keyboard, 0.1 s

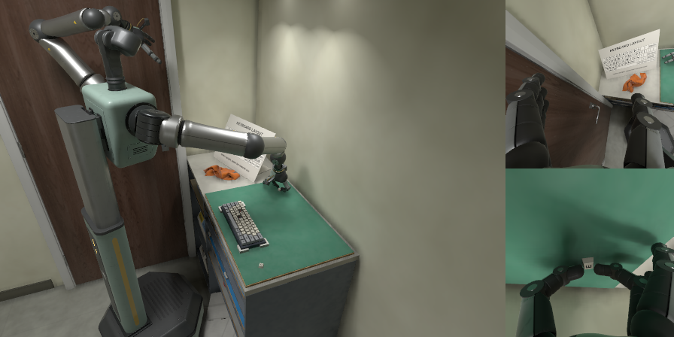R 161 848 1320, 12 95 30, -73 -12 67, 13, tips 0 -17 129, 23 92 137, 0 13 131, -23 92 137. L -467 197 1484, 45 64 62, 47 41 -78, 126, tips 0 76 145, 23 -74 147, 0 -74 147, -23 -74 147. Base. Camera 871, 1 48 88, 100 -2 0

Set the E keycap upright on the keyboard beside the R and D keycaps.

R> r3 k2 j1 z3 index 0 2 -1 ring 0 2 -1
